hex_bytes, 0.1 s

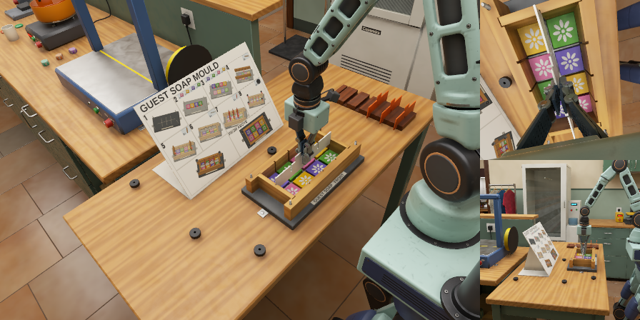R 110 689 691, 0 100 0, 69 0 -72, 2. Base. Camera 774, -7 70 71, 100 10 0

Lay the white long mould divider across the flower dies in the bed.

7FD7F785F800800800FFC800800800
